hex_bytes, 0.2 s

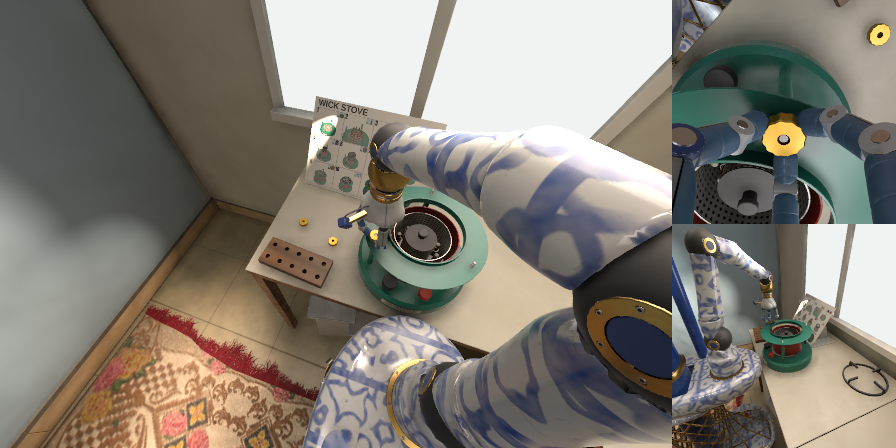R 93 507 312, 2 100 0, 0 0 100, 23, tips 0 -21 146, 19 8 146, -15 10 146. Base. Camera 1515, -1 83 56, 100 1 0

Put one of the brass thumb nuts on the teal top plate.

80080080081F81AD9BF27800800800800800800800800800800800800
